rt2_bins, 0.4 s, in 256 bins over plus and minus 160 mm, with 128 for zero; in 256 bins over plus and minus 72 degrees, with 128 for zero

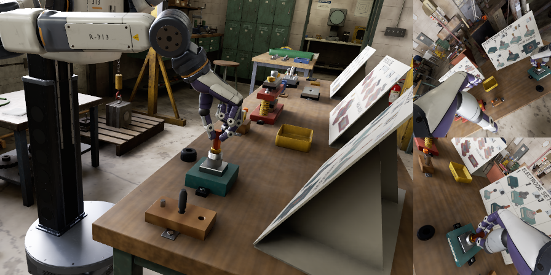R 658 -335 965, 2 1 -100, 82 58 2, 5, tips 14 37 124, 24 59 125, 6 56 125, -10 43 56, -22 42 51. L 517 -59 1269, 0 0 -100, -100 0 0, 96, tips 15 12 123, 21 -106 124, 4 -106 125, -13 -107 122, -28 -104 102. Camera 832 -931 1192, -29 89 -36, 93 35 10

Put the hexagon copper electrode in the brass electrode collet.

0 128 128 128 129 128 123 244 128 117 131 129 135 130 128 133 130 128 128 128 128 128 128 128 128 128 128 128 128 0 128 128 128 128 128 128 128 128 128 128 128 128 128 128 128
